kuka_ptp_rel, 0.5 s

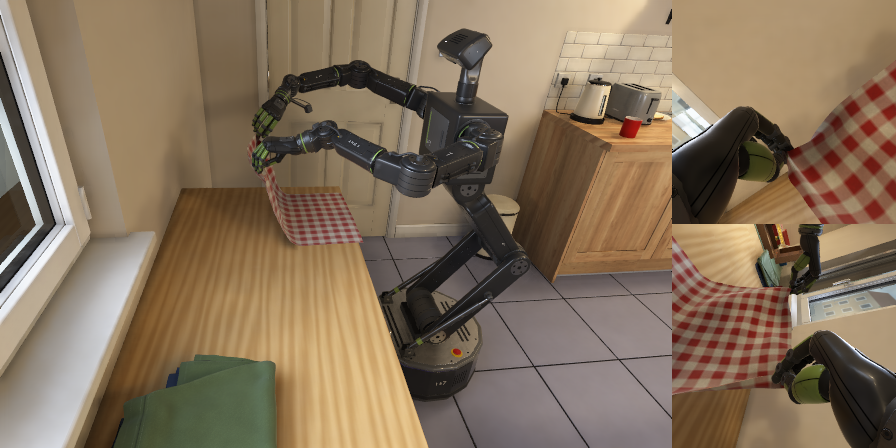R joints 109 36 -117 64 -21 38 80, 683 -164 1066, 59 15 -79, 5 97 23, 0, tips 14 56 118, 22 46 122, 3 59 127, -13 50 122, -28 52 109. L joints 88 36 -83 90 30 -54 65, 689 134 1066, 52 -5 -85, -85 8 -52, 0, tips 12 -52 119, 21 -54 125, 4 -58 126, -12 -50 122, -28 -52 109. Torso joints 397. Base. Camera 690 1320 1574, -17 -85 -51, -99 16 5

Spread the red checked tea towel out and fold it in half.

R: PTP_REL {A1 13.74, A2 3.60, A3 -6.18, A4 10.08, A5 -1.83, A6 7.36, A7 12.93}
L: PTP_REL {A1 9.30, A2 4.43, A3 1.60, A4 10.87, A5 15.89, A6 -12.51, A7 -3.99}
SET_torso({t1 -1.1})
